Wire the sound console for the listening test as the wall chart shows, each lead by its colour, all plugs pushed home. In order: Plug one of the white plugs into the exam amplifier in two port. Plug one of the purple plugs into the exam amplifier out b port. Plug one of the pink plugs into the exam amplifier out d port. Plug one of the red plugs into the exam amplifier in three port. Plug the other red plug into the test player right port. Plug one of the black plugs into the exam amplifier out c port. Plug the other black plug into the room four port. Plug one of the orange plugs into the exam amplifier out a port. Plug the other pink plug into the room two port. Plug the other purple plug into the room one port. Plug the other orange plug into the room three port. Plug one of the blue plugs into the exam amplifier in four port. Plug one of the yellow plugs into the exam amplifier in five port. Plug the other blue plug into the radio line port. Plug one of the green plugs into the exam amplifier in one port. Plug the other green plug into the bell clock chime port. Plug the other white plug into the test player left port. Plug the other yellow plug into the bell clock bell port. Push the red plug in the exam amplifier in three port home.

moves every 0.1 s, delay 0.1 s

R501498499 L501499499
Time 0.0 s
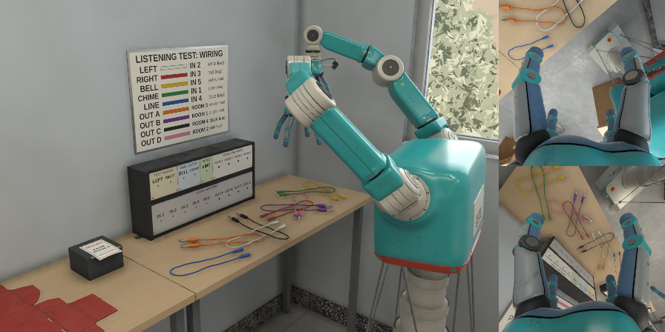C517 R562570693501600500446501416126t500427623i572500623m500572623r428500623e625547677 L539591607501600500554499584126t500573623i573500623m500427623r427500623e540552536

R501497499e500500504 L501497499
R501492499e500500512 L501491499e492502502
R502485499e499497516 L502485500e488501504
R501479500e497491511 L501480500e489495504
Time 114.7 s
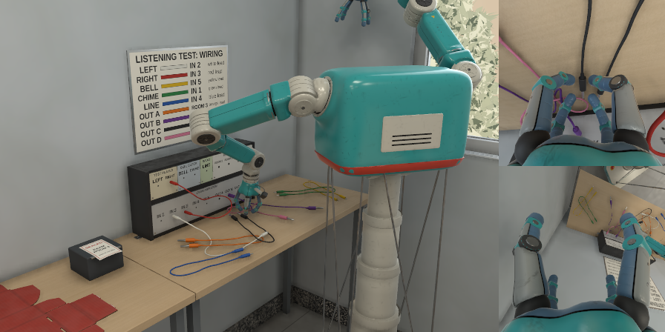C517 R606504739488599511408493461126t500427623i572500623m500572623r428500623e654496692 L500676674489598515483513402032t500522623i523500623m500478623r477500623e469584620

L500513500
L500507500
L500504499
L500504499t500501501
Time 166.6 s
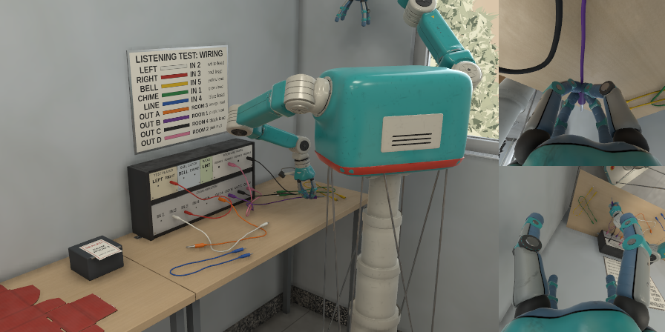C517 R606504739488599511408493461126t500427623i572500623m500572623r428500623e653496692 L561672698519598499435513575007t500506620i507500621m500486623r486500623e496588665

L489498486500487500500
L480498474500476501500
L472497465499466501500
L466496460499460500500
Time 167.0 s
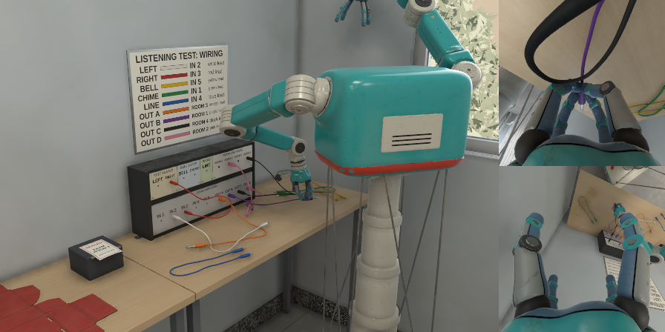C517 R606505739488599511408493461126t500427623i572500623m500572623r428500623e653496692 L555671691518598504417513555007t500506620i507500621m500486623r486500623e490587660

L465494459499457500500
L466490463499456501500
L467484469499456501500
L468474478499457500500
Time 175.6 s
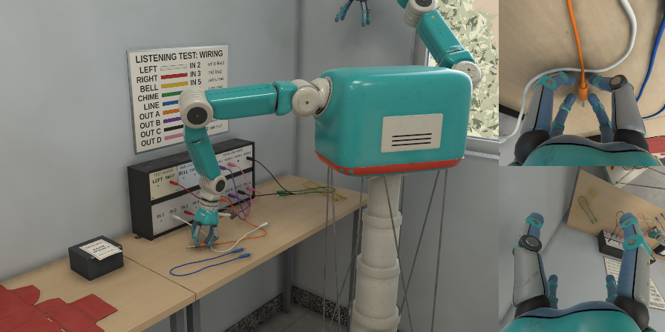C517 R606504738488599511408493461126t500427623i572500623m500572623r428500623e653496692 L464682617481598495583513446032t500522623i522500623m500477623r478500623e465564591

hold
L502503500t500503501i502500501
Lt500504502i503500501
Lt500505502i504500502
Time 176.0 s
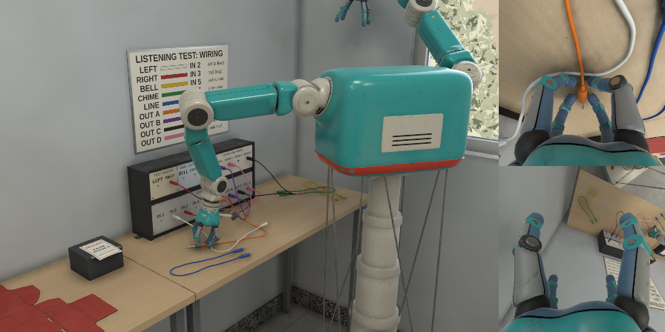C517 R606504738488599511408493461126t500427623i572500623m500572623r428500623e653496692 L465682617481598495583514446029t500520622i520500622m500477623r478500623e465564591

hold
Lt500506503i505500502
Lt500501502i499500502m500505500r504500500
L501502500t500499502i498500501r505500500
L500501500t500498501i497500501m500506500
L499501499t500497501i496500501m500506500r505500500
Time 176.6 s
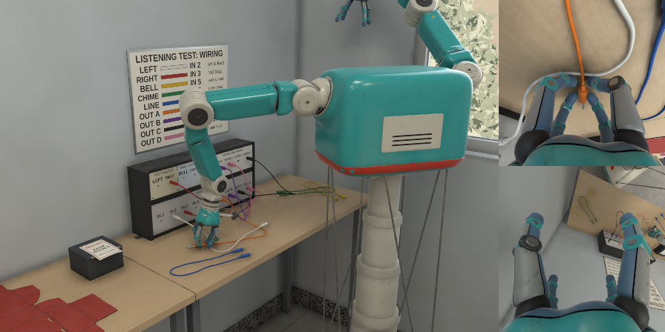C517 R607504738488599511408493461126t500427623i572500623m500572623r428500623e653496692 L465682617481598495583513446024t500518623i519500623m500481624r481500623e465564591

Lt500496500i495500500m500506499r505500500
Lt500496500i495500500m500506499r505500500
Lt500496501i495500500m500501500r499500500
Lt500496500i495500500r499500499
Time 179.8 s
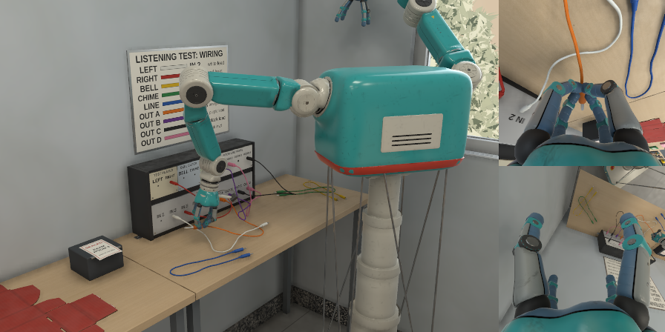C517 R606504738488599511408493461126t500427623i572500623m500572623r428500623e653496692 L464663618481598496580513442007t500507620i507500621m500487623r485500623e466546591

L494440512501510499500
L497440516500511499500
L503443521500512500500
L518457531500512500500
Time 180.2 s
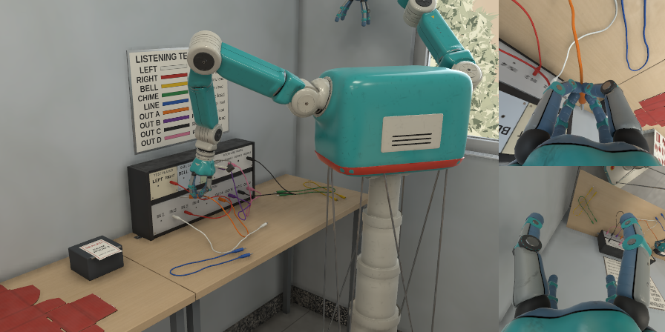C517 R606504738488599511408493461126t500427623i572500623m500572623r428500623e653496692 L462638624481598499571513430007t500507620i507500621m500487623r485500623e475522590

L531473539500511499500
L538485544500511499500
L541491545500511499500
L543493545500510499500
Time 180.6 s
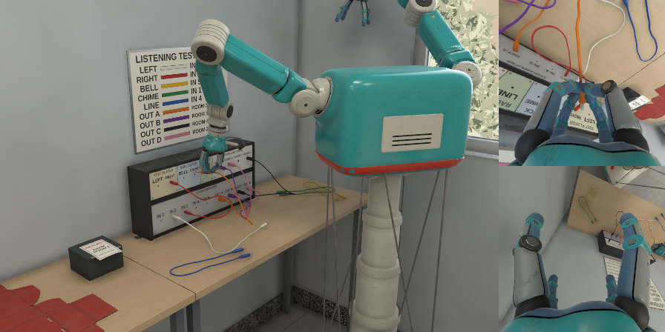C517 R606504738488599511408493461126t500427623i572500623m500572623r428500623e653496692 L471625638482598502559513420007t500507620i507500621m500487623r485500623e476520590

L543492545500510499500
L543492545500510500500
L543493544500510500500e485568548
L542493544500511500500e496560558
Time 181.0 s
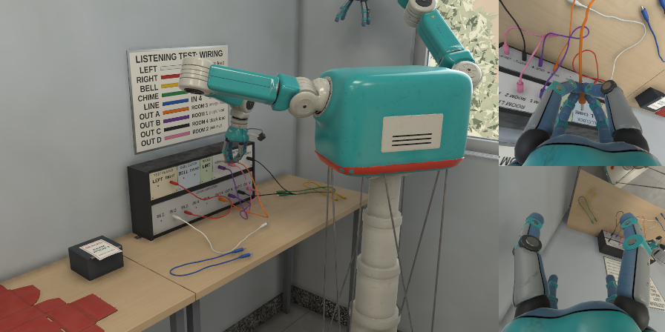C517 R606504738488599511408493461126t500427623i572500623m500572623r428500623e653496692 L489622658483598505546512412007t500507620i507500621m500487623r485500623e465546599

L543492545500511500500e505550564
L543493544500511500500
L543492544500511500500
L543493544500511500500
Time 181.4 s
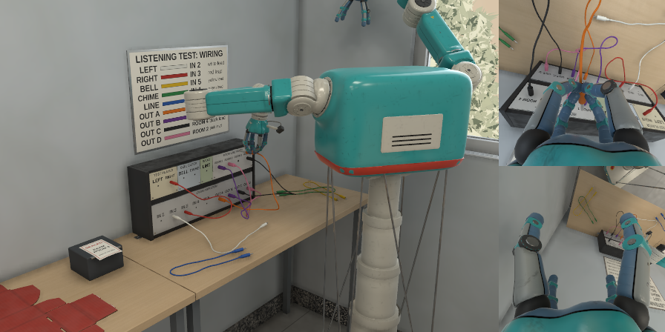C517 R606504739488599511408493461126t500427623i572500623m500572623r428500623e653496692 L507619678484598508531512406007t500507620i507500621m500487623r485500623e466568626

L540498539500511500500e525509552
L519518513500511500500e509501518
L494537488501510500500
L474539487501508499500
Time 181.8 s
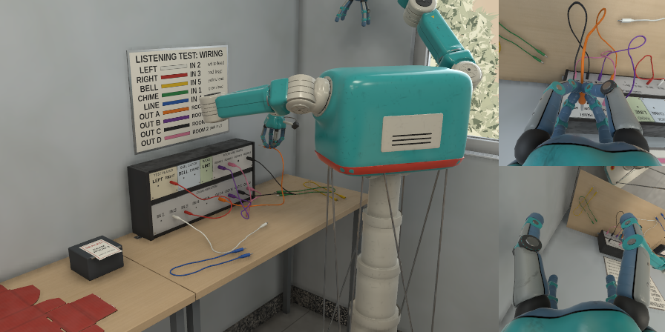C517 R607505739488599511408493461126t500427623i572500623m500572623r428500623e653496692 L524621695486598510514512402007t500507620i507500621m500487623r485500623e475573646

L466530501501507499500e491509473
L470519513
L478511516500501500500
L486505512
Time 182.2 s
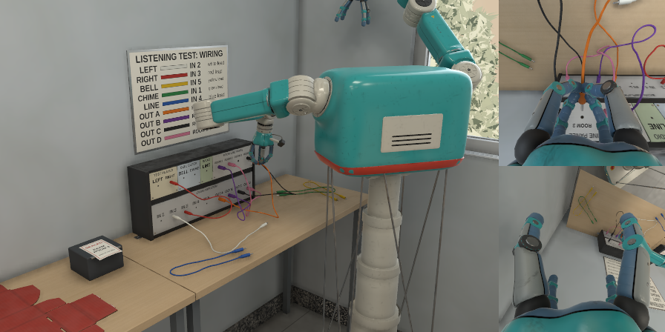C517 R606504738488599512408493461126t500427623i572500623m500572623r428500623e653496692 L513634694488599511504512401007t500507620i507500621m500487623r485500623e471577636

L492502506
L497500502
hold
hold
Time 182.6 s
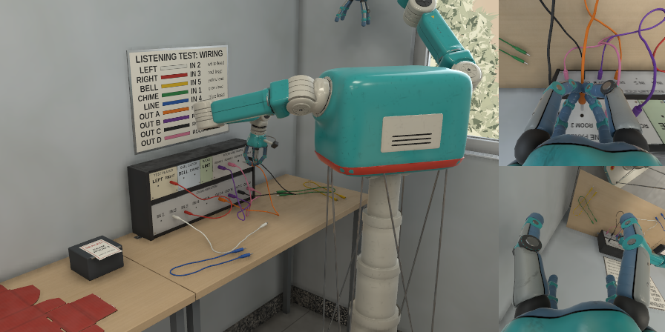C517 R606504738488599511408493461126t500427623i572500623m500572623r428500623e653496692 L508637698488599511504512401007t500507620i507500621m500487623r485500623e471577636

hold
hold
L498498501
L495498504499500499500
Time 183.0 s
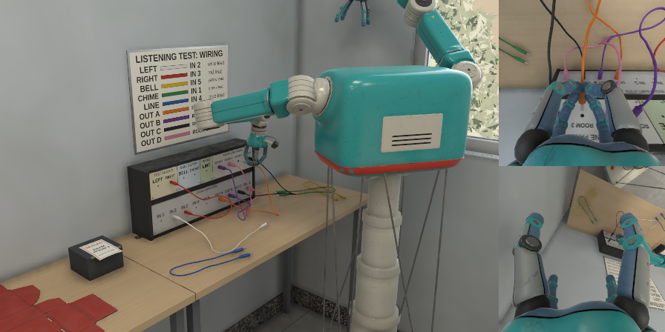C517 R606504739488599511408493461126t500427623i572500623m500572623r428500623e653496692 L508637699488599511504512401007t500507620i507500621m500487623r485500623e471577636

L491499507
L489499509
L490498509
L492498507
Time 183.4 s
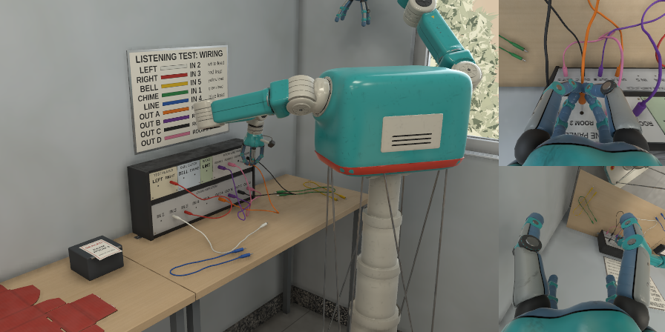C517 R606504739488599511408493461126t500427623i572500623m500572623r428500623e653496692 L504637701488599510504511401007t500507620i507500621m500487623r485500623e471576636

L494499505
L496499503
hold
hold
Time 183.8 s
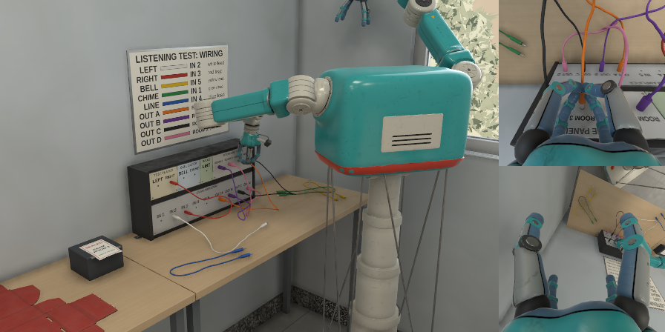C517 R606504739488599511408493461126t500427623i572500623m500572623r428500623e653496692 L501637704489599510504511401007t500507620i507500621m500487623r485500623e471576637

L498499501
L495498503
L492498506
L490498509500500500500
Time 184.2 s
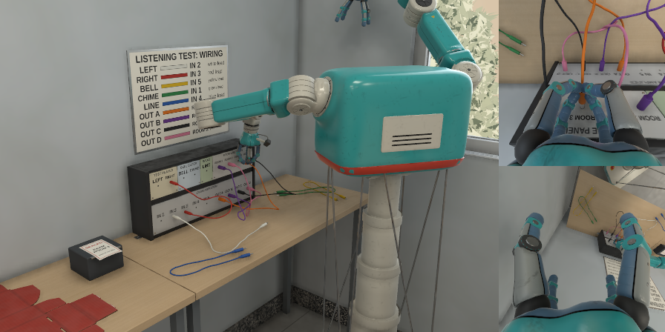C517 R606504738488599511408493461126t500427623i572500623m500572623r428500623e653496692 L501637704489599510504511401007t500507620i507500621m500487623r485500623e471576637

L490498509
L488498511502500501500
L487499511503500502500
L490499509503500503500
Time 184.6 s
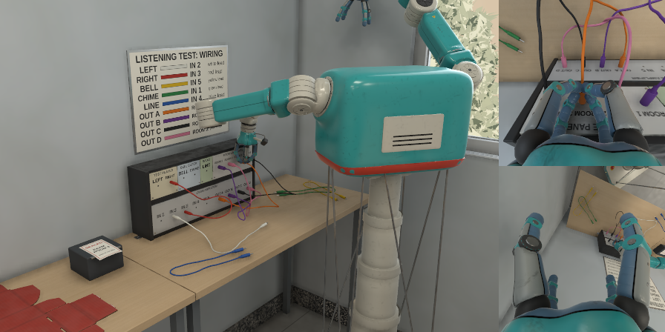C517 R607504738488599512408493461126t500427623i572500623m500572623r428500623e653496692 L498637707489599510503510401007t500507620i507500621m500487623r485500623e472576639

hold
L491498508
hold
hold
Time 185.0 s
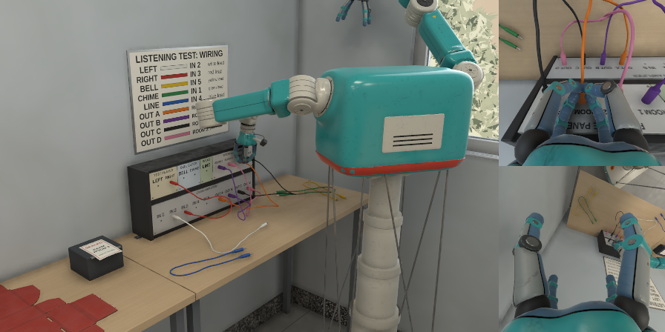C517 R607504738487599512408493461126t500427623i572500623m500572623r428500623e653496692 L497637707488599511503511401007t500507620i507500621m500487623r485500623e472576639

L495498503501500501500t500479484m500537468
L499499500500500500500t500485490i476500481m500530478r531500477
L500499499t500499499i494500495m500512493r514500492
Lt500509503i509500502m500498500r499500499
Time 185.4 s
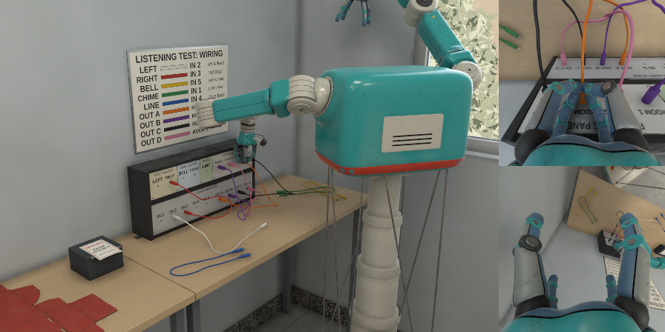C517 R606504738488599511408493461126t500427623i572500623m500572623r428500623e653496692 L497637707488599510503511401007t500507620i507500621m500487623r485500623e472576638

Lt500511504i511500503m500496501r497500500
Lt500512504i512500503m500495500
Lt500507502i508500502r498500500
L500497499t500507500i508500500m500491499r493500499
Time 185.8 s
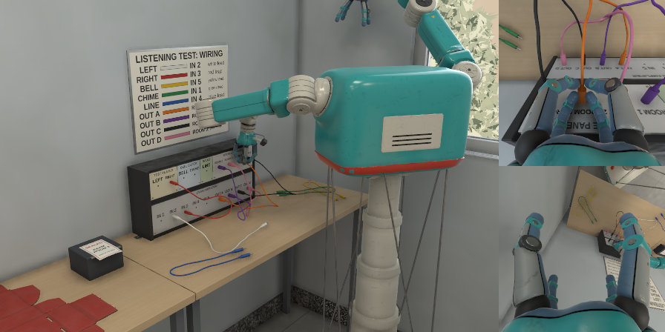C517 R606504738488599511408493461126t500427623i572500623m500572623r428500623e653496692 L498637707488599511503511401020t500517623i516500623m500484623r483500623e472576638

L502494497t500504500i505500500m500493500r491500500
L506490492500502500500i503500500m500494500r491500500
L511487482500504500500r493500500
L516490469500507500500m500501500r499500500
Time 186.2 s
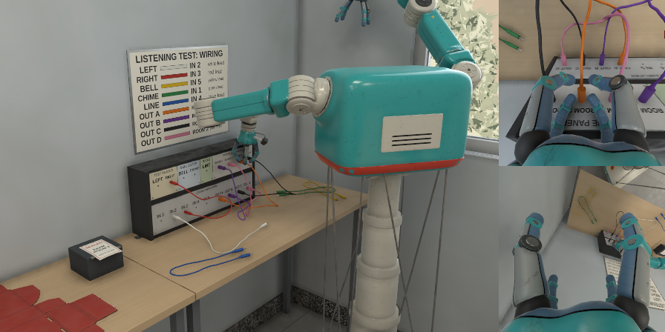C517 R606505739488599511408493461126t500427623i572500623m500572623r428500623e653496692 L499635706488599511502511401033t500523624i522500623m500477623r476500623e471575637

L519499456500511500500r502500500
L518507447500516500500r503500500
L513512442500520500500
L505515441500524500500
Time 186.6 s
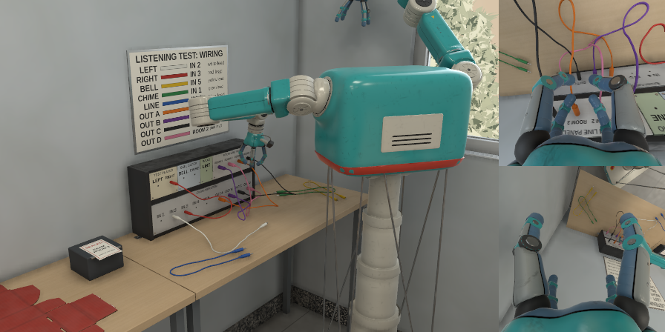C517 R606504739488599511408493461126t500427623i572500623m500572623r428500623e653496692 L505634692489599513489511401033t500523624i522500623m500477623r475500623e467572627

L496518441500527500500
L490520442500529500500
L488520443500530500500
L488520443501531500500
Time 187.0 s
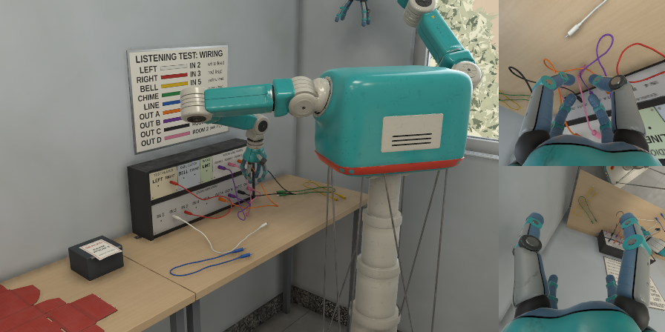C517 R606504738488599511408493461126t500427623i572500623m500572623r428500623e653496692 L506643663495599516449511415032t500523624i523500623m500477623r477500623e464562606

L488520442501531500500
L488520442500531500500
L488520443500530500500
L488520443500530500500
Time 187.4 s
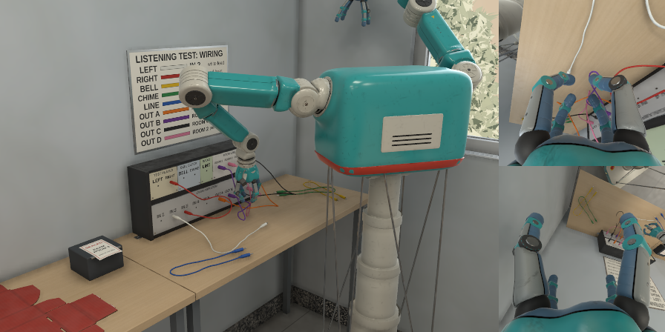C517 R606504738488599511408493461126t500427623i572500623m500572623r428500623e653496692 L501652638503599517416512448032t500523624i523500623m500478623r477500623e466547592

L489519442500531500500
L489519442500531500500
L489519442500530500500
L491521449500527500500
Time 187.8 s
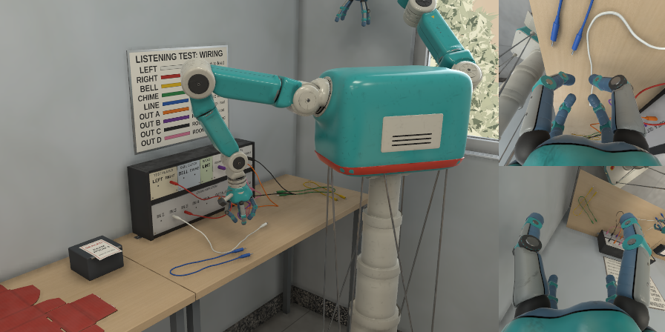C517 R606504738488599511408493461126t500427623i572500623m500572623r428500623e653496692 L497660613511598513401512491032t500523624i522500623m500478623r477500623e468542588

L493525462500520500500
L496523477500512501500
L498516490500505501500
L500509498
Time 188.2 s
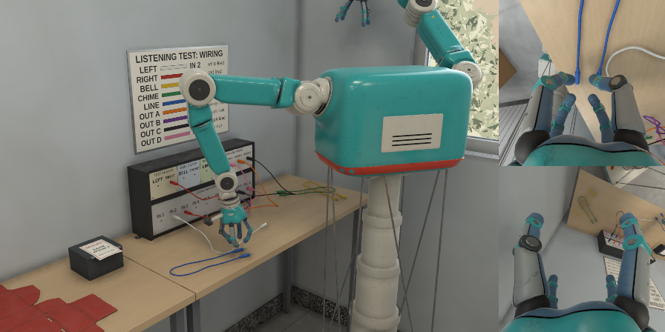C517 R606504738488599511408493461126t500427623i572500623m500572623r428500623e653496692 L494671597515598509403513522032t500523624i523500623m500478623r477500623e467549584

L500503500500500500500
hold
hold
hold
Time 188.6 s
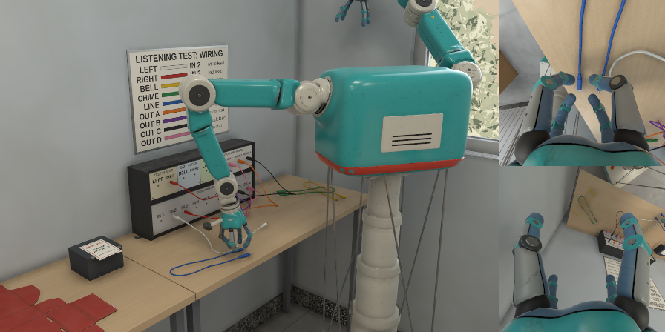C517 R606504738488599511408493461126t500427623i572500623m500572623r428500623e653496692 L493673596515598509403513523032t500523624i523500623m500478623r477500623e467552584

hold
L500498501
hold
hold
